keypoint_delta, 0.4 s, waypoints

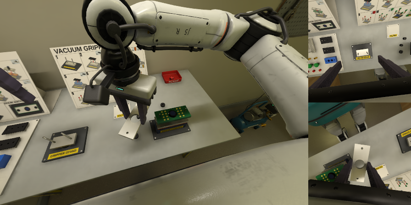R -63 298 178, -1 100 0, -94 0 34, 49. L -401 204 164, 0 100 0, 97 0 24, 128. Base. Head -14 51. Camera 1287, 0 78 63, 100 0 0

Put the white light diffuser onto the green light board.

R599499536467500473539501529 L500500500500500500500500500 E500499
